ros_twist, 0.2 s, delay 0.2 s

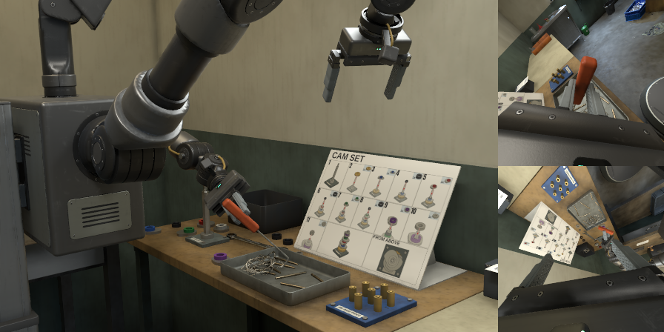R 445 -428 454, 21 53 -82, -93 37 0, 110. L 438 -54 158, -21 -90 -37, -59 42 -69, 21. Base. Camera -329 -1144 502, 58 80 -17, 80 -59 -3

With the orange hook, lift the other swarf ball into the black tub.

right_twist: {linear: {x: 0.000, y: 0.000, z: 0.000}, angular: {x: 0.00, y: 0.00, z: 0.00}}
right_gripper: {position: 0.110}
left_twist: {linear: {x: 0.033, y: -0.026, z: 0.055}, angular: {x: 0.22, y: 0.44, z: 0.08}}
left_gripper: {position: 0.000}
cmd_vel: {linear: {x: 0.000, y: 0.000}, angular: {z: 0.00}}
